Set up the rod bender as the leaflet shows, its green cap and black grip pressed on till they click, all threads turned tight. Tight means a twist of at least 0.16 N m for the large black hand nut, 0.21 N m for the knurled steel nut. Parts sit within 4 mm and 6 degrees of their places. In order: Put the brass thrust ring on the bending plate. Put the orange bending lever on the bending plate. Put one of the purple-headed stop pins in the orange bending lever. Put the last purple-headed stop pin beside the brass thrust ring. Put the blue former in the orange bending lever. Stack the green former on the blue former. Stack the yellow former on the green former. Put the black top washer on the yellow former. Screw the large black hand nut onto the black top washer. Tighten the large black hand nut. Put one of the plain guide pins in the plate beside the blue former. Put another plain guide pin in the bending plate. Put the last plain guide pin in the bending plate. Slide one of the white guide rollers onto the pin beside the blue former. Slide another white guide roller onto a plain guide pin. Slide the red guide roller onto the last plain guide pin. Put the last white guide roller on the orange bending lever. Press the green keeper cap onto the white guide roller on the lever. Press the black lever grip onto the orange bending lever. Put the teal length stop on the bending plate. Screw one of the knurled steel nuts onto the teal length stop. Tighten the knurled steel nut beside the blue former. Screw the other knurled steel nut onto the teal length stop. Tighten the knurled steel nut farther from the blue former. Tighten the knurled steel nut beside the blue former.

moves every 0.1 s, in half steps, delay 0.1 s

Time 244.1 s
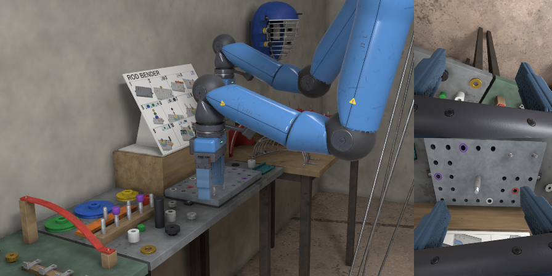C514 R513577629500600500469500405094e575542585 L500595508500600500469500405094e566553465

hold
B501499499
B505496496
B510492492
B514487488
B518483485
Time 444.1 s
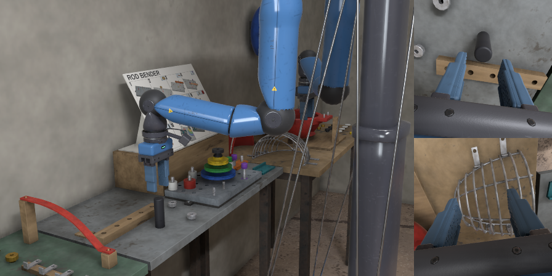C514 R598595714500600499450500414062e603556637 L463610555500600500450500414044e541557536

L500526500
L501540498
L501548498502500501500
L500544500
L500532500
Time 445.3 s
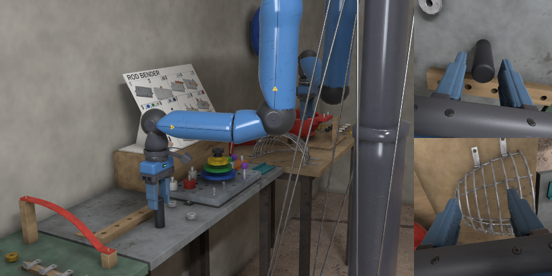C514 R598595714500600499450500414062e603556637 L463622555500600500450500414043e541557536

L500498500500500500463
hold
hold
hold
L500486500
L502470501500502500500
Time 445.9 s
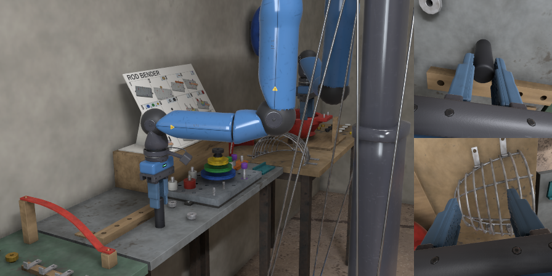C514 R598595714500600499450500414062e603556637 L463622555500600500450500414026e541557536

L507454507
L518446517500504500500
L537450539500506500500
L556458561500506500500
L567468573500506500500
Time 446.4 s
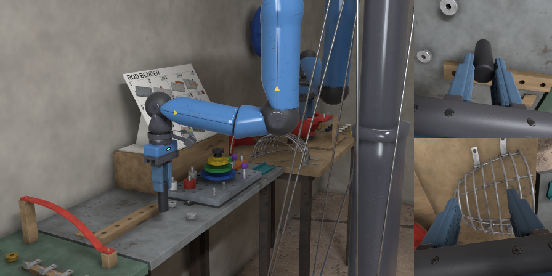C514 R598595713500600499450500414062e603556637 L469609562499600500447500415026e546557534

L572476576501504498500
L571482578501504498500
L571486578501504498500
L572488579501504498500
L572490579501504498500
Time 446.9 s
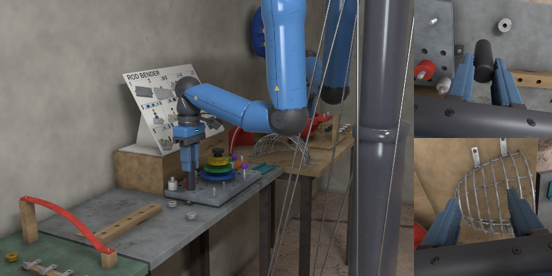C514 R598595714500600499450500414062e603556637 L489603583499600500443499418026e547557529

L571490581501504498500
L570490583501504498500
L567488583501504498500
L566488585501504498500
L565490586501504498500
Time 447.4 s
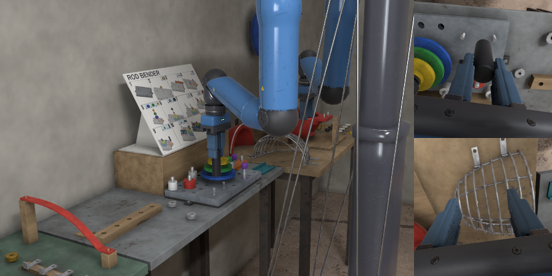C514 R598595714500600499450500414062e603556637 L508600606499600500440499420026e540557536

L561490589501504498500
L557488591501504498500
L552488595500506500500
L546488598500506500500
L539488600501506498500
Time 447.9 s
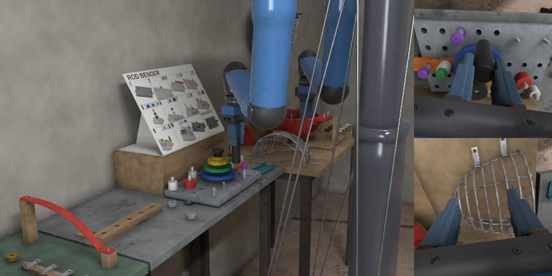C514 R598595714500600500450500414062e603556637 L524597631499600499436499423026e537555557

L529488604501506498500
L520488604503506499500
L510490605503506499500
L504496606
L501510599500504500500
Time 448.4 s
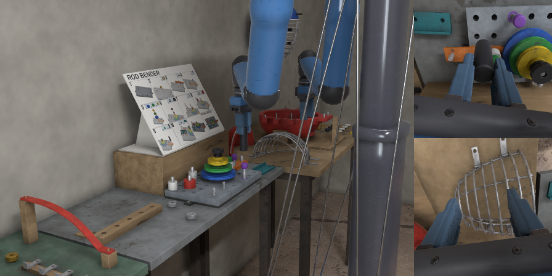C514 R598595714500600500450500414062e603556637 L530595660500600500432500427026e536544584

L498524585502506501500
L498532554502506501500
L498532525
L500520507503502499500
hold
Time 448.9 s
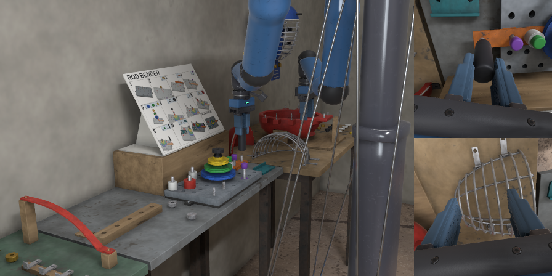C514 R598595714500600499450500414062e603556637 L530602676499600500429499430026e536534597

hold
L498500499
hold
hold
L499500502
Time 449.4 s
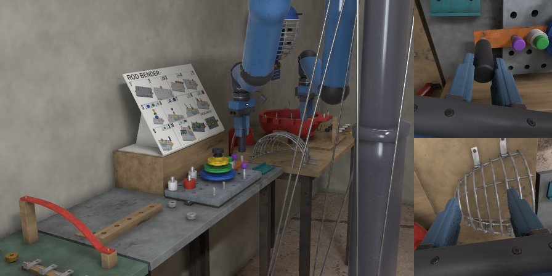C514 R598595714500600499450500414062e603556637 L530602676500600500429500430026e536534596

hold
hold
hold
L501510498
L499522497
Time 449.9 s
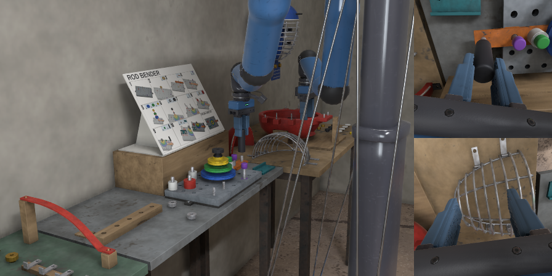C514 R598595714500600499450500414062e603556637 L530603676500600500429500430026e535534597

L498528499
L500530500
L500528500
L500522500
L500510500
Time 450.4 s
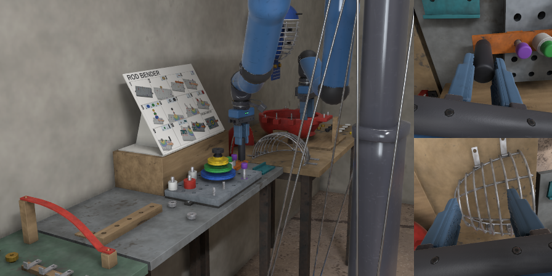C514 R598595714500600499450500414062e603556637 L529611676500600500429500430026e535533598

L501502498
hold
hold
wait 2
L500506500
L500510500
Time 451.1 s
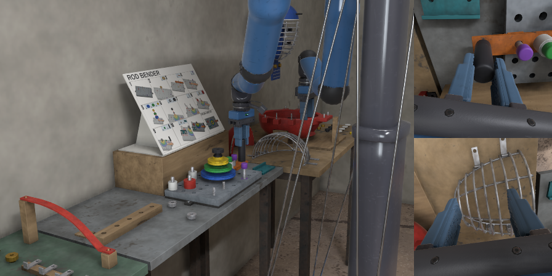C514 R598595714500600499450500414062e603556637 L530611676500600500429500430026e535532599

L500516500
L500520500
L498526499
L498530499
hold
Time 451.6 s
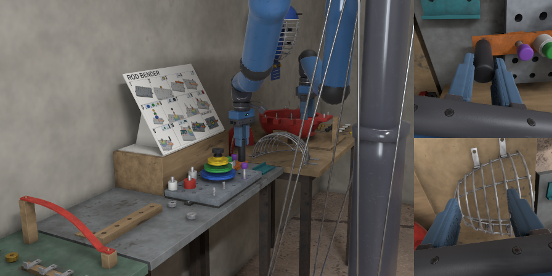C514 R598595713500600500450500414062e603556637 L530612676500600500429500430026e535530601

L499530497
hold
hold
L499522497
L499512497
L499504497
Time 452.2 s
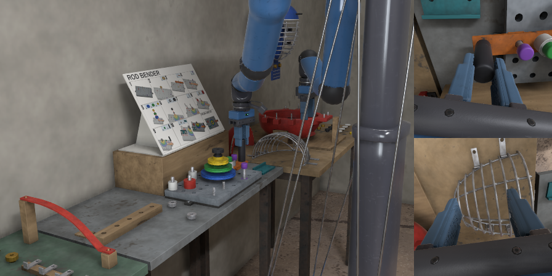C514 R598595713500600500450500414062e603556637 L530612676499600500429500430026e535532600

L499498497
L499496497
hold
R501498498
hold
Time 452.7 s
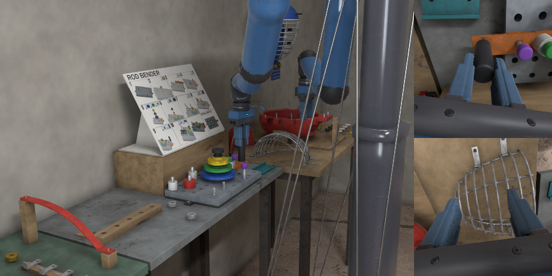C514 R598595714500600499450500414062e603556637 L529611676500600500429500430026e535533598

L500498500
hold
L500492500
L500478500
L500468500
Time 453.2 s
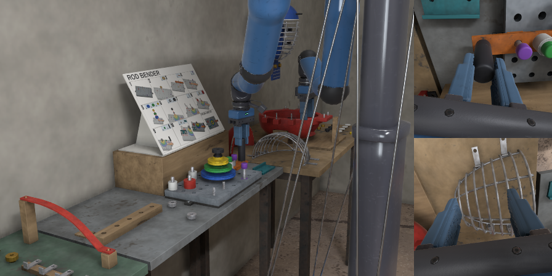C514 R598595714500600499450500414062e603556637 L529610676500600500429500430026e535533598

L501468498
L501476498
hold
L500498500
hold
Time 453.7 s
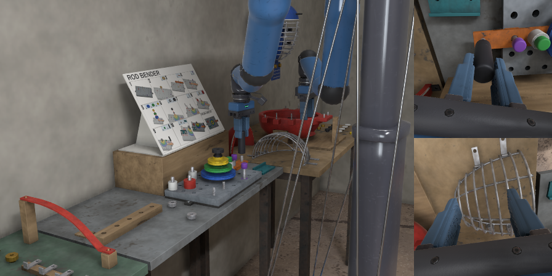C514 R598595714500600499450500414062e603556637 L530604676500600500429500430026e535534597

hold
L500508500
L500518500
L499524502
L500528500
